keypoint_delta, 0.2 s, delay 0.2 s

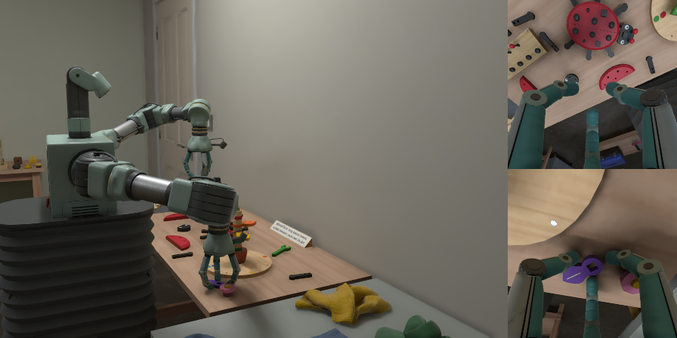R -98 534 1215, 0 100 0, 20 0 -98, 41, tips 0 -29 147, 25 15 146, -25 14 146. L -202 303 1666, -1 100 0, 44 0 -90, 43, tips 0 29 146, 25 -15 146, -25 -14 146. Base. Camera 549, 0 17 99, 100 -1 0

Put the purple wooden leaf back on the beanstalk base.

R500503499502500485496500516t500509498i492495498m509496498 L500500500500500500500500500t500499500i500500500m500500500
